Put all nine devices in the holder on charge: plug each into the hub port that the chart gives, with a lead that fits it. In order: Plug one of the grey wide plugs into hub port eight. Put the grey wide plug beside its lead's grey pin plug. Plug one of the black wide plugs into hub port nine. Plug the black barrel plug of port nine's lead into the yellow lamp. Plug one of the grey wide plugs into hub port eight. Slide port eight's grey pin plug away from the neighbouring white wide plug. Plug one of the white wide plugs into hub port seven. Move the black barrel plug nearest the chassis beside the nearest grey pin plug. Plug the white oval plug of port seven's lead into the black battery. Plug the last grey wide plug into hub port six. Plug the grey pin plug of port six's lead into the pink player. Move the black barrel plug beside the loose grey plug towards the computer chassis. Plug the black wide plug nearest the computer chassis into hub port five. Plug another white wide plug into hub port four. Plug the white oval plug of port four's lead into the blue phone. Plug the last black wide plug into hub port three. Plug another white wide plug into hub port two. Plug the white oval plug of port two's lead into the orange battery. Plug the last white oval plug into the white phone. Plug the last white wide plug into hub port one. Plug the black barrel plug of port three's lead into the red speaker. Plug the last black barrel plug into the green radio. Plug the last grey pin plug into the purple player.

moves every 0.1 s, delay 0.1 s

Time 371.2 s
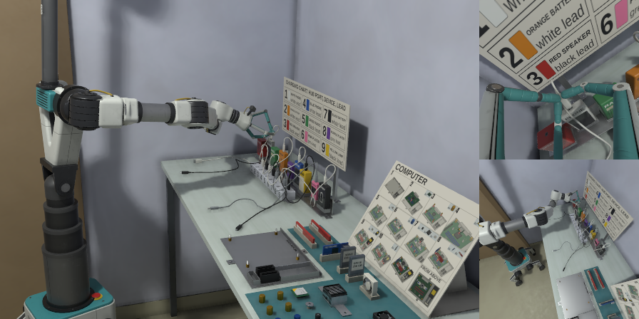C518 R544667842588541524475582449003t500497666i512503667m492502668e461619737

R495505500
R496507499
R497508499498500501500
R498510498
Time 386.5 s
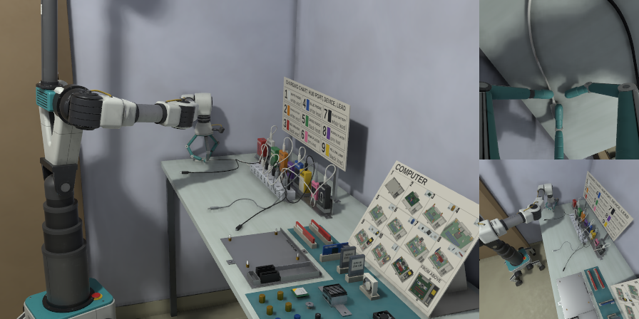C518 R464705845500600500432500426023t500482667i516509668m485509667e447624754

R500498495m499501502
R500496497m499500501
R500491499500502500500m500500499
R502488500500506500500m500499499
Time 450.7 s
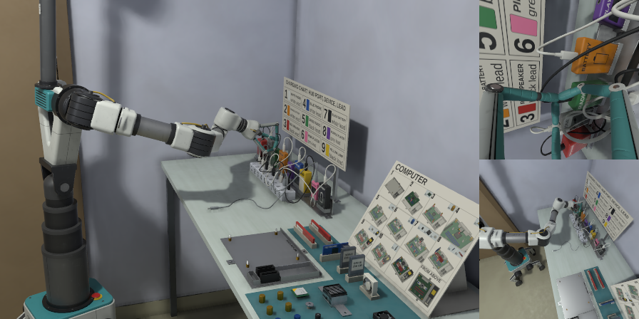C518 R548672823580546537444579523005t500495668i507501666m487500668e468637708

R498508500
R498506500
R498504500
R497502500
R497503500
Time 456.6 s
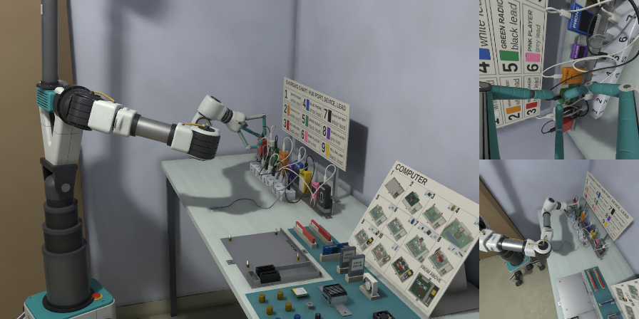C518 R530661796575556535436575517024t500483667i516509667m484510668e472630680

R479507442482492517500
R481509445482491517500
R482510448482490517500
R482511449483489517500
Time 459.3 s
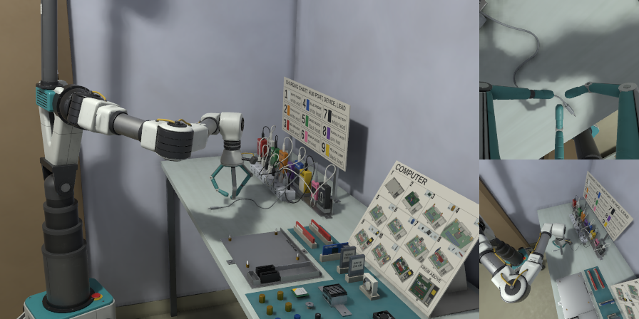C518 R497695713500600500421500439024t500483667i516509667m484510668e456614631

R477508502
R473512502500502500500
R474517502
R479520502
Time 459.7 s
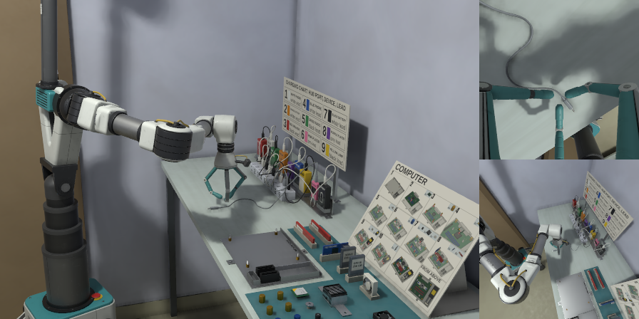C518 R490699713500600500420500440024t500483667i516509667m484510668e455614630

R486520502
R492518501
R496513501
R498508500
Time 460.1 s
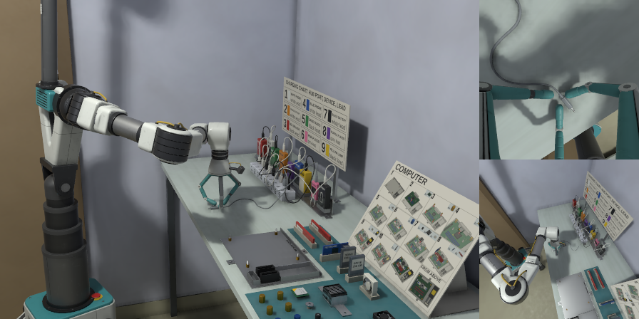C518 R486705714500600500420500440024t500483667i516509667m484510668e454616629

R499504500
R499502500
hold
Rt500499500
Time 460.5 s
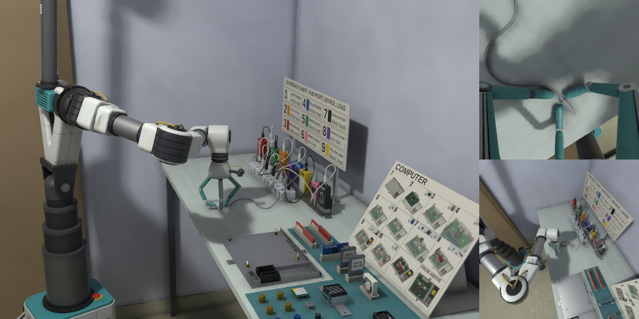C518 R486707714500600500420500440023t500483667i516509667m484510668e454616629

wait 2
Rt500504501i496498501m504497500
hold
Rt500504501i496498500m504497500
Rt500505501i495497500m504498500
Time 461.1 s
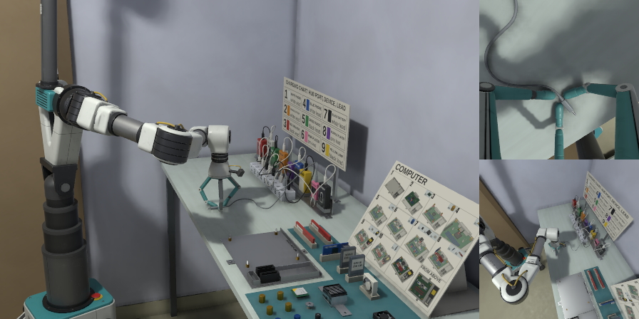C518 R486707714500600500420500440016t500486667i513508668m488507668e454616629

Rt500505500m504498500
Rt500505500i496497500m504498500
Rt500505500i500500499m500500499
Rt500505500
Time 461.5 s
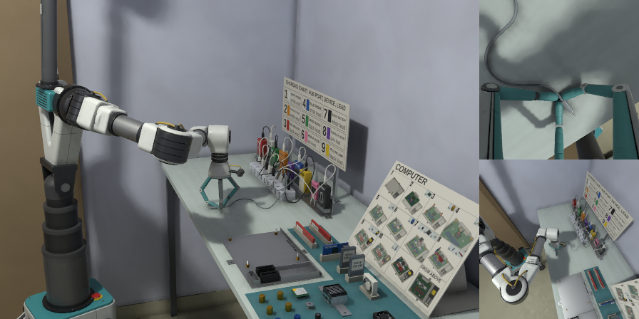C518 R486707714500600500420500440008t500492667i510506668m491505668e454616629

Rt500500499i498499499m502499499
Rt500501498i494496497m505497498
Rt500502497i492495496m508496497
hold
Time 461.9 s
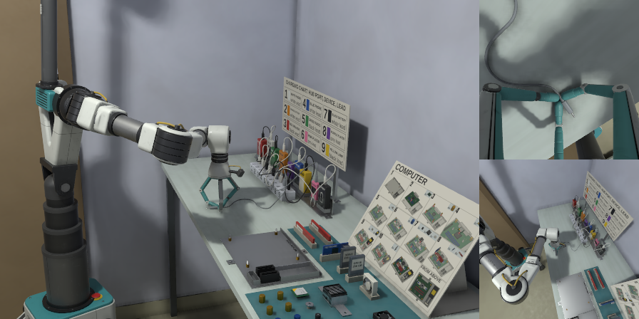C518 R486707714500600500420500440005t500493666i509505667m492504667e454616629

Rt500503499i495497498m504499499
Rt500502499m502500499
hold
R499500500t500502499
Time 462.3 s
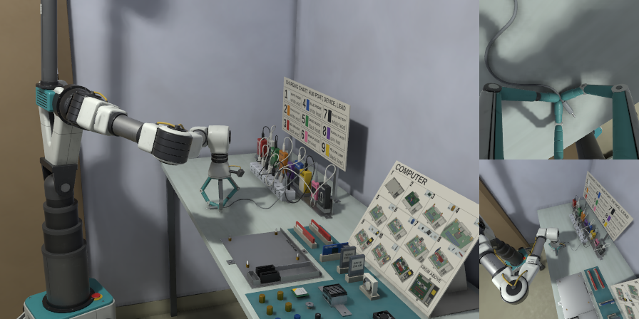C518 R486707714500600500420500440003t500494666i509505667m494502666e454616629

hold
hold
hold
Rt500503499i494497498m504499499
Ri494496497m504499498
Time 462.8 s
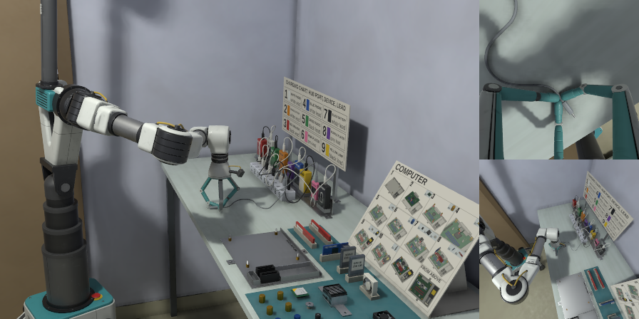C518 R486707714500600500420500440003t500494666i509505667m494502666e454617629

hold
Rm504499498
hold
R498499500
hold
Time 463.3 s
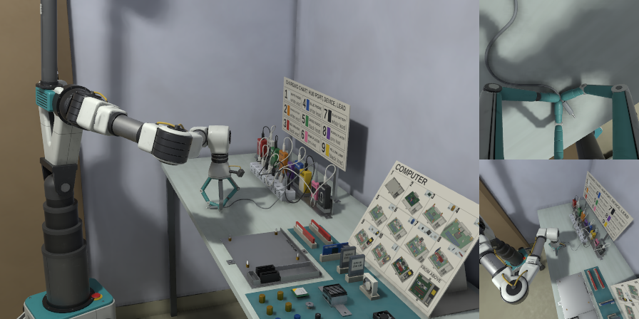C518 R486707714500600500420500440002t500494666i509505667m494502666e454617629

hold
hold
R499495500
R499491500
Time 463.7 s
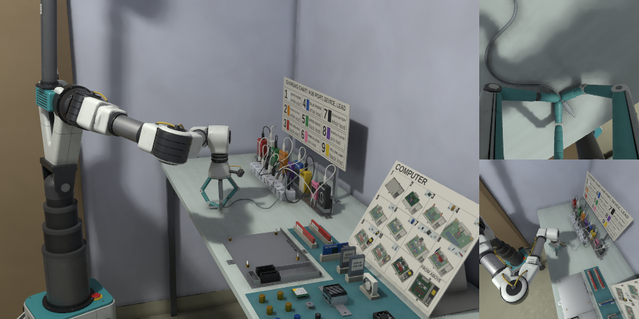C518 R486707714500600500420500440002t500494666i509505667m494502666e454616629

R499485501t500502499i495497498m503500499
R499481501
R499476501
R499475500
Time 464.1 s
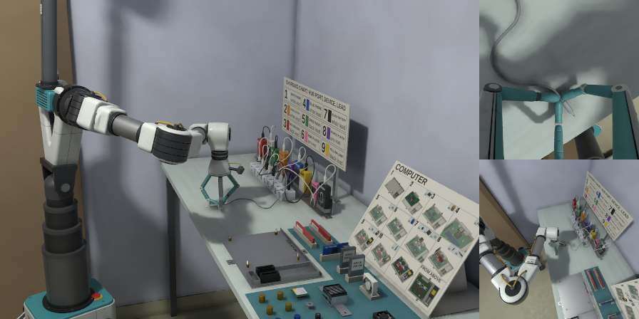C518 R486704714500600500420500440002t500494666i509505667m494502666e454616629

R498481500
hold
R499495500
hold
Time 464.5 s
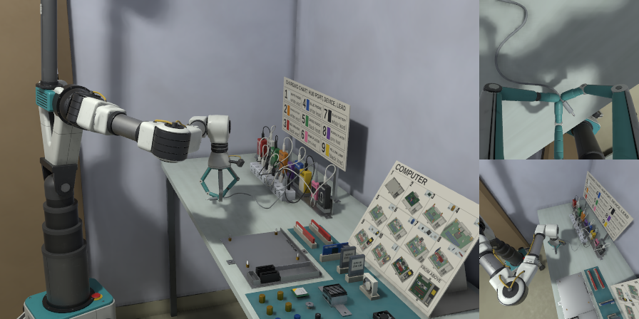C518 R486698714500600500420500440002t500494666i509505667m494502666e454614628

R499498500
hold
hold
R502485503500500499500
R506471506501500497500
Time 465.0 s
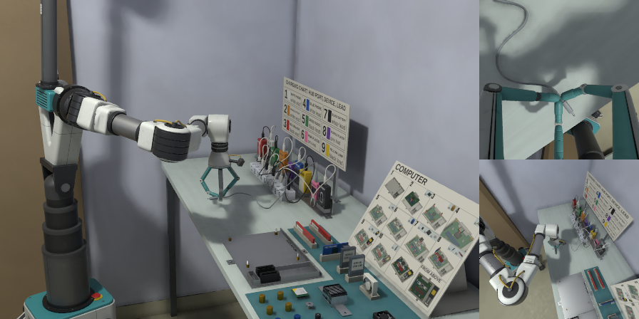C518 R486698714500600500420500440002t500494666i509505667m494502666e454614628

R512457512502499493500
R517450518503499488500
R523448526505498484500
R528450532506498481500
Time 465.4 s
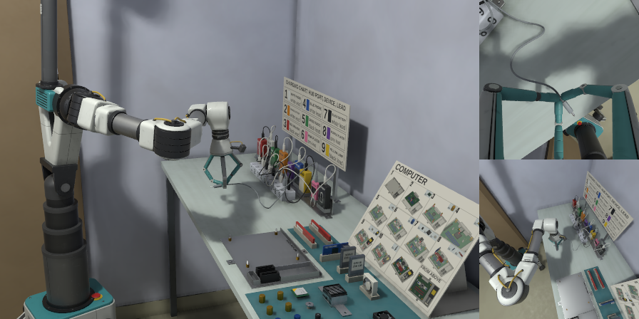C518 R491685718508600502421508440002t500494666i509505668m494502666e454613629

R531455536506498479500
R532461538507498478500
R533466540507498477500e511501516
R533470541507498476500
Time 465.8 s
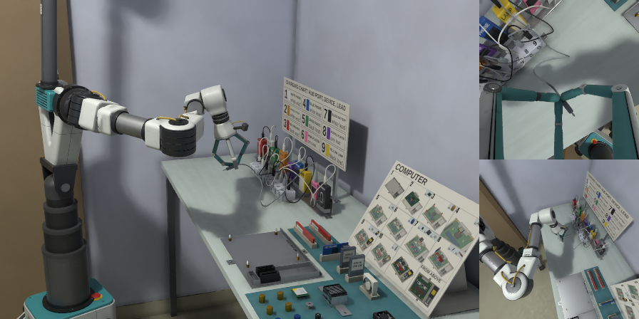C518 R503670730531595510426530439002t500494666i509505668m494502666e458612634

R534474541507498476500
R533477542507498476500
R534481541507499476500t500503499i494496497
R534484542507499476500t500503498m504499498
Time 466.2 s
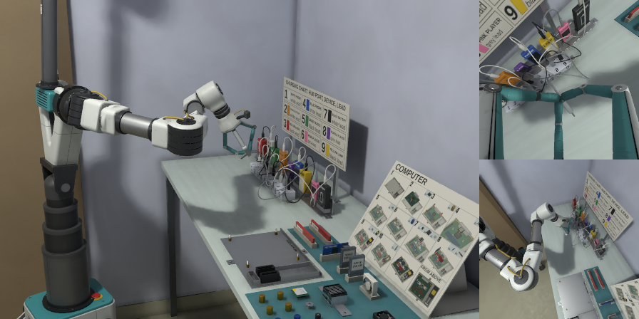C518 R516661743554583517438552441002t500494666i509505668m494502666e462614641

R535487543507498476500t500504498i493496496
R536489544506498476500m505499498
R537492544506498476500
R539495545506499475500
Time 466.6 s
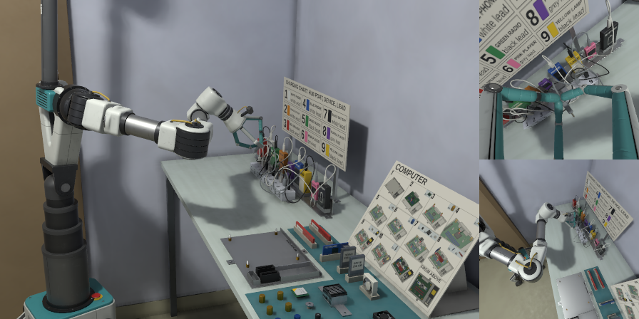C518 R530656758573565523455570444002t500495666i508505667m494502666e466619650

R541500546506499475500
R543504547506499476500e506524537
R544511546506498477500
R544517544506498479500
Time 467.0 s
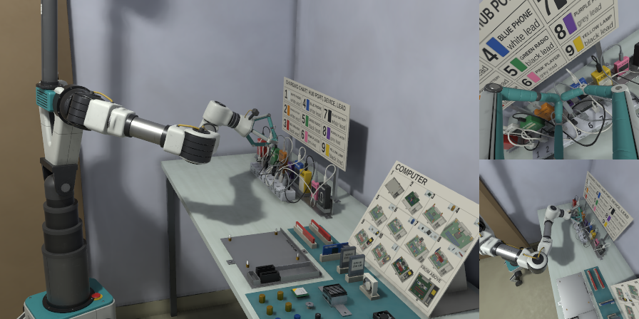C518 R545655773587542527476582449002t500495666i508505667m494502666e469627662

R541524537504499483500
R536528530503499488500
R528526521
R520522513
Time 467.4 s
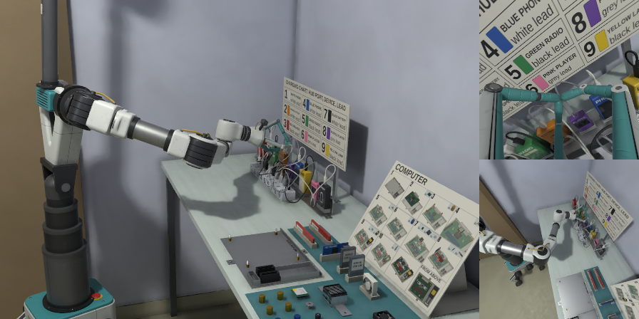C518 R559662785592525529491587452002t500495666i508505667m494502666e470635675

R511513506t500503499i494496497m504499498
Rt500502499i495496497m503499498
Ri495496498m503499499
hold
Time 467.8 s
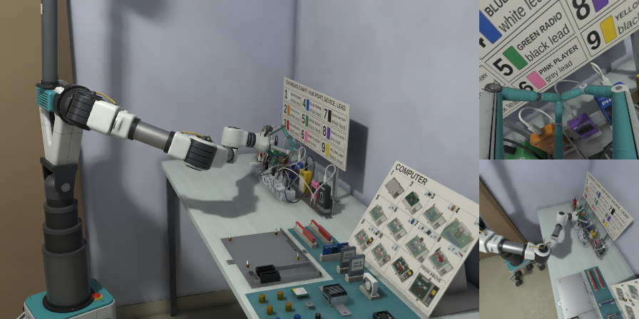C518 R564667787593524530493588453002t500495666i508505667m494502666e469638680

hold
hold
hold
R498499500500500499500
R497500499500500497500
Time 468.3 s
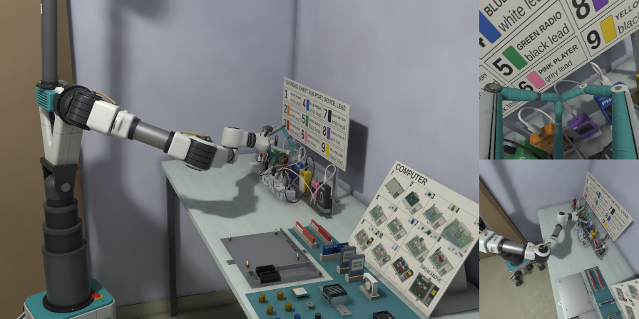C518 R564667787592524530493588453002t500495666i508505668m494502667e469638680

R496502498500500496500
R496503498499500496500
R497504499
R499503501t500503499i494496497m504499498
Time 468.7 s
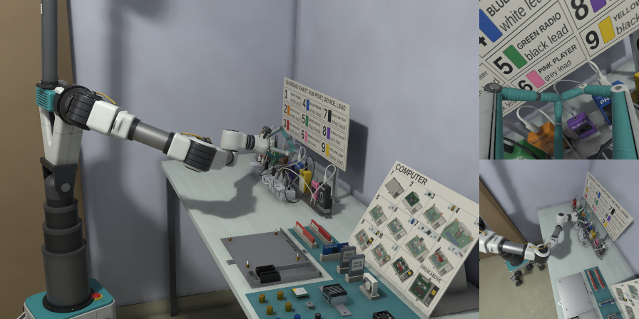C518 R563668787593521529496588452002t500494667i508505668m494502667e469639680

R500503502t500504498i493496496m505499497
R501503502
R501503502
R501503502
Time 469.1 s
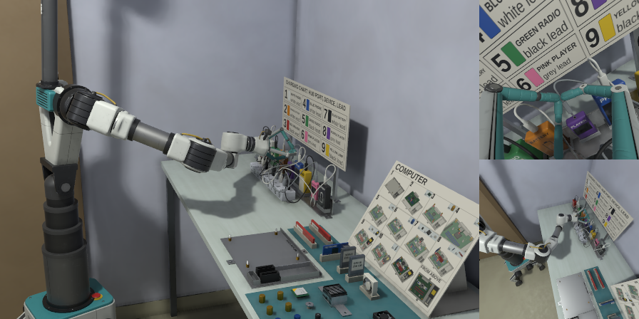C518 R564669787593520529496588452002t500495667i508505668m494502667e469640680

R500503502
R500503501
R499502500
R498502500
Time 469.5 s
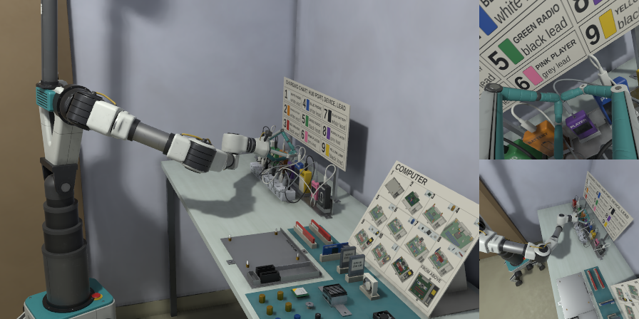C518 R564671787593520529496588452002t500495667i508505668m494502666e468641681

R498502500
hold
hold
Ri493496496
R497501500499501503500
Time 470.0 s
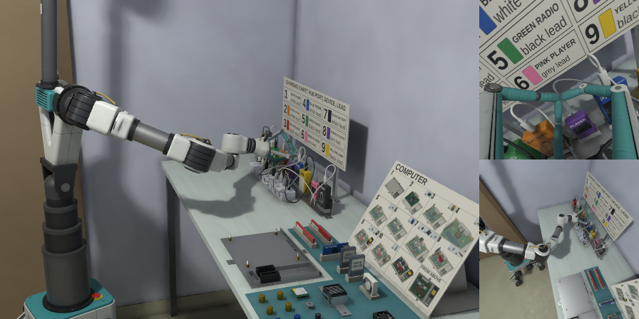C518 R564671787593520529496588452002t500494667i508505668m494501666e468641681

R495501499498503507500
R494502499497505510500
R493502499497506511500
R493503499497506512500
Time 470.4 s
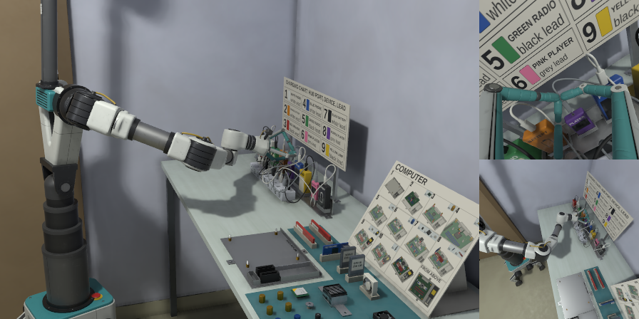C518 R563671787593528526488586451002t500494667i508505668m494501667e469640682

R493503499497506512500
R494503499496506513500
R494504500496506512500
R495506500497504509500
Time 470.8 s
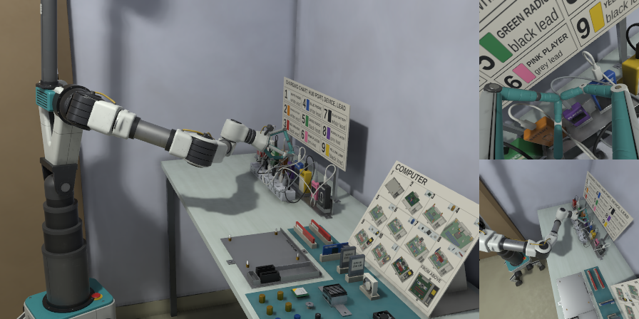C518 R562673786589541518473582449002t500494666i509504668m494501667e470638685

R496506500
R497507498
R498509499
R499510499
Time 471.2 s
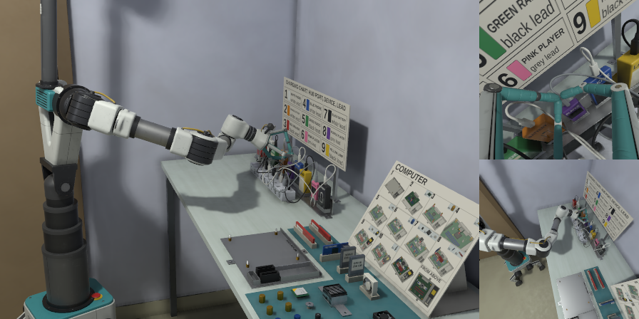C518 R561675786587546515467579449003t500494666i511503668m494501666e470637688

R499511499
R499513499
R499514499
R499515499
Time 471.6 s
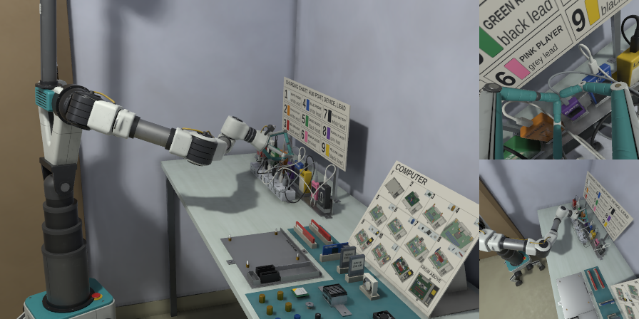C518 R561676786587546515467579449004t500494666i512500668m493500666e470637688

R499513499
hold
hold
hold
R499504500i490499496e501498500
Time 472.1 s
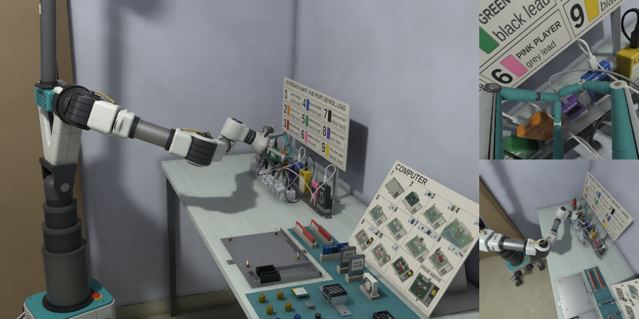C518 R560678786587546515467579449005t500494666i513498667m493500666e470638688

R498500500t500501499i493501497m503502499
Rt500494500i499504499m497506501
R498499500t500489501i504507500m492508502
Rt500489502i504508501m491508502
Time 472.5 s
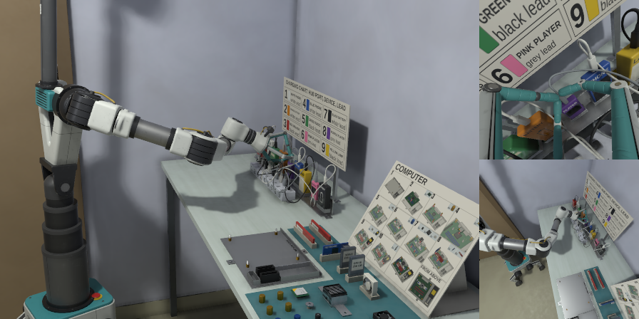C518 R560678786587547515467579449006t500493666i513498667m493501666e470637688

R498498500t500492501i504509501m492507501
R497497500500500499500t500498500i500506500m495505500
R496496500m497504500
R495496500
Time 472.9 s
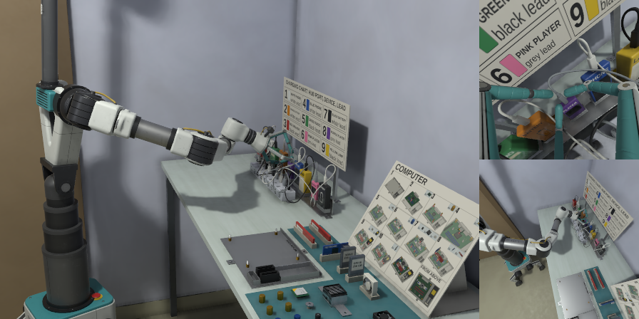C518 R560678786587547515466579449025t500481667i517507667m483509668e470637688

R493495499i499500500
R491494499m500501500
R489493498m501500500
R487492498
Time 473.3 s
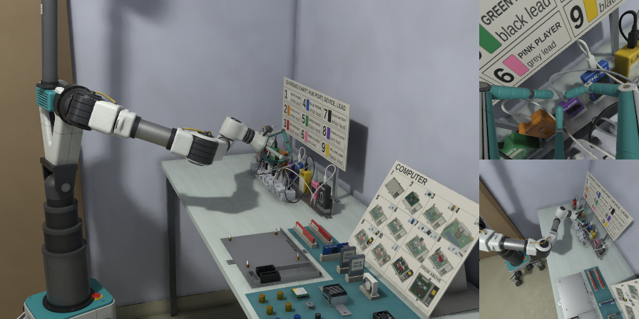C518 R559677786587546515467579449026t500482667i516509667m482511667e470637687

R485491497
R484490497m501500500
R483489497m501500500
R484482498m501500500
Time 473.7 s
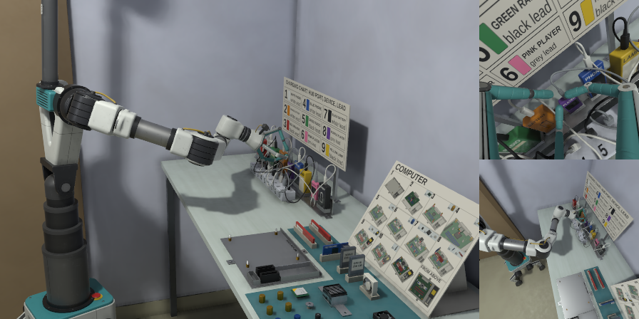C518 R555674785587546515467579449025t500482667i515509667m483510667e470636686

R485473497
R481461495m501499500
R473453492
R461451489m500499500
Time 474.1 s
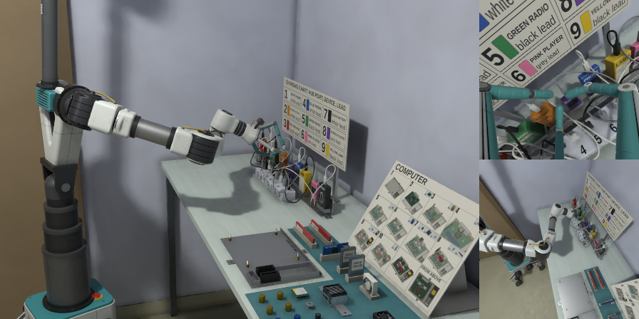C518 R550667784587546515467579449024t500482667i515509667m484510667e471634683

R450455485
R441465481
R437472479
R437481479
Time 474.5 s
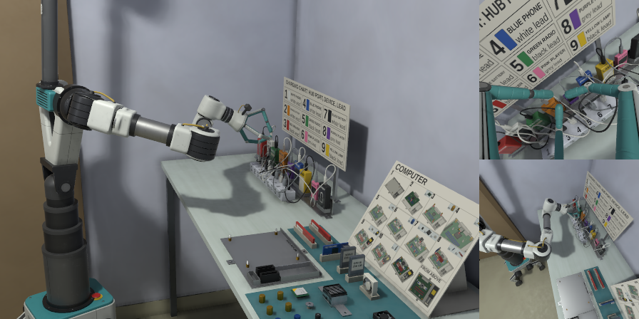C518 R536653779587546516467579449023t500482667i515509667m485509667e472630678

R441488481
R451493484
R463497488e499500496
R477499493
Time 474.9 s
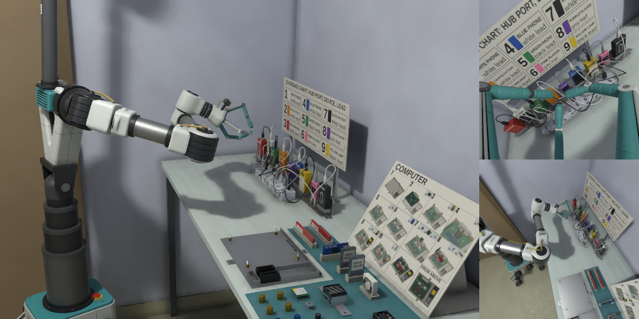C518 R517648773587546516467579449023t500482667i515509667m485509667e471630675

R488499497
hold
hold
hold
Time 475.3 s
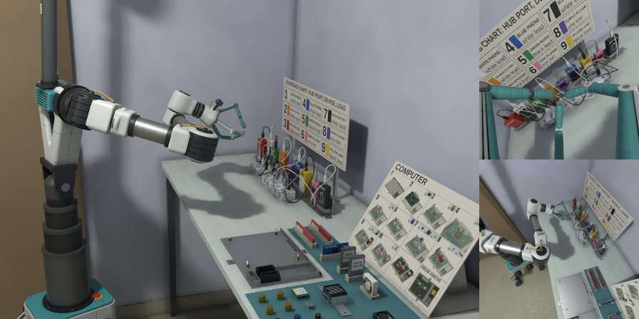C518 R512648771587546515467579449023t500482667i515509667m485509667e471630674

hold
hold
hold
hold
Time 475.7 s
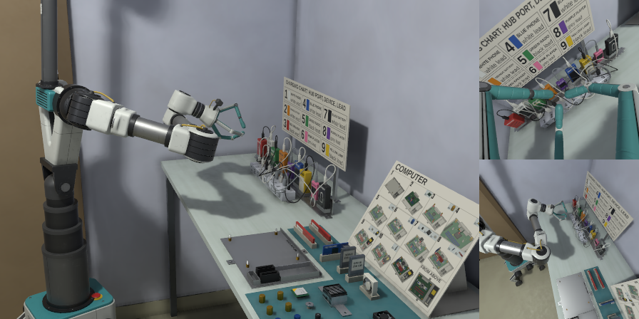C518 R511648771587546515467579449023t500482667i515509667m485509667e471630674

hold
hold
hold
hold
